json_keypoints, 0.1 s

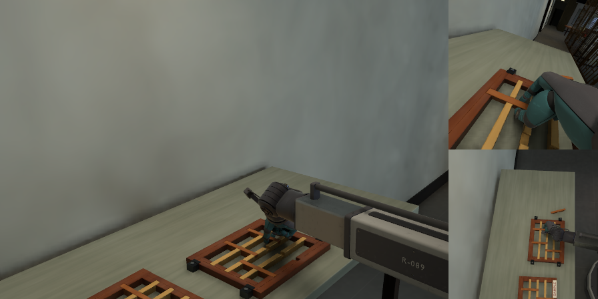R 748 -191 19, 40 3 -92, 3 -100 -2, 0, tips 15 34 122, 16 63 122, 7 33 70, -8 28 65, -17 31 56. Base. Camera -45 826 687, 66 -69 -30, -72 -69 0
{"arm": {"points": [700.9, -193.8, 128.7, 748.1, -180.6, 18.7, 748.6, -200.6, 18.3], "thumb": [15.4, 34.0, 122.4], "index": [16.2, 63.5, 122.5], "middle": [6.7, 32.8, 70.1], "ring": [-8.0, 28.3, 64.8], "little": [-17.3, 30.6, 56.5]}, "base": [0.0, 0.0, 0.000]}

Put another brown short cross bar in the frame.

{"arm": {"points": [700.9, -193.9, 128.7, 748.0, -174.5, 18.8, 748.8, -206.8, 18.3], "thumb": [15.4, 24.0, 122.4], "index": [15.2, 71.5, 123.5], "middle": [6.7, 33.8, 76.1], "ring": [-8.0, 28.3, 67.8], "little": [-17.2, 30.6, 61.5]}, "base": [0.2, 0.1, 0.000]}
